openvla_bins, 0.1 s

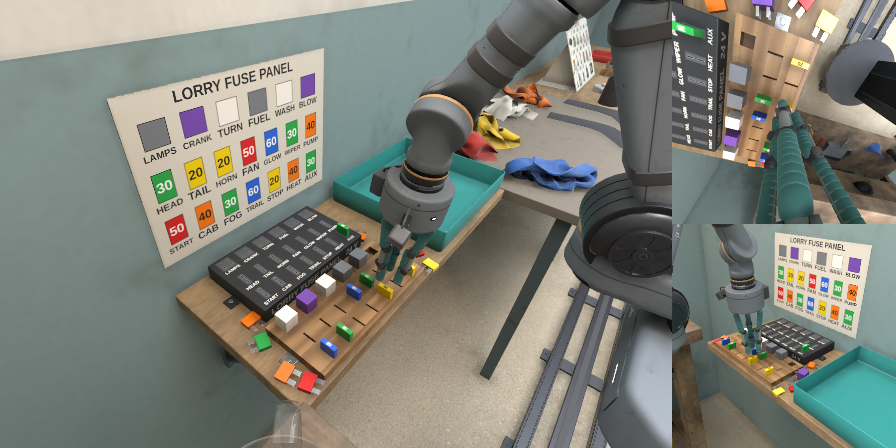R 96 85 658, -13 74 66, 93 -14 34, 21. Base. Camera 542, 3 -79 -61

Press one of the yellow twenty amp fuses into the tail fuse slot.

129 131 129 128 128 128 42 128 128 128
